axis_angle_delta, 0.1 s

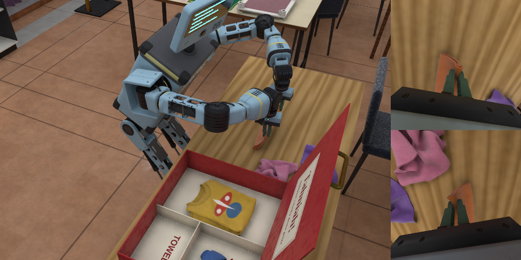R 541 -28 896, 4 -2 -100, -99 -11 -4, 8. L 539 184 895, 6 0 -100, 100 -3 6, 8. Base. Camera 793 -1297 2056, -32 67 -67, 90 44 0

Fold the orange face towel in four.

right position: 1.9 0.1 -1.5; rotation: 0.08 -0.98 0.20 1.2; gripper: 0.4
left position: 1.9 0.1 -1.5; rotation: -0.19 -0.98 0.01 1.2; gripper: 0.5
base: 0.0 0.0 0.0
